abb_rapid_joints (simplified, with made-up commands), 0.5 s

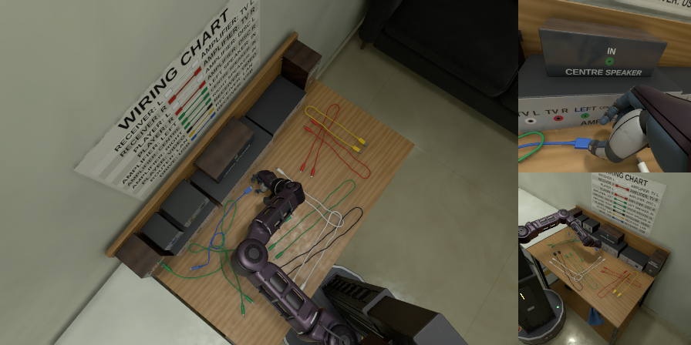R joints 112 76 93 95 -46 -77 -68, -51 -663 80, 48 -15 -86, -31 -95 0, 14, tips 12 21 104, 13 58 105, 5 37 62, -8 34 55, -18 33 50. Torso joints 568. Base. Camera 81 -462 1240, -15 -19 -97, -79 62 0
MoveAbsJ [111.7,75.8,92.9,95.0,-46.0,-77.4,-67.6], v10, fine, tool0;
g_MoveTo 14.1;
Set_thumb [12.3,20.7,104.3];
Set_index [12.9,57.8,105.2];
Set_middle [5.4,36.8,62.0];
Set_ring [-8.2,34.3,55.2];
Set_little [-17.8,32.9,50.0];
Set_torso [567.8];
Set_base [0.0,0.0,0.0];

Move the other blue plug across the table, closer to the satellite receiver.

MoveAbsJ [113.4,80.5,93.8,88.1,-46.9,-75.5,-69.6], v60, fine, tool0;
g_MoveTo 13.8;
Set_thumb [12.4,20.6,104.3];
Set_index [12.9,58.0,105.2];
Set_middle [5.3,36.8,62.1];
Set_ring [-8.2,34.2,54.5];
Set_little [-17.3,32.4,49.2];
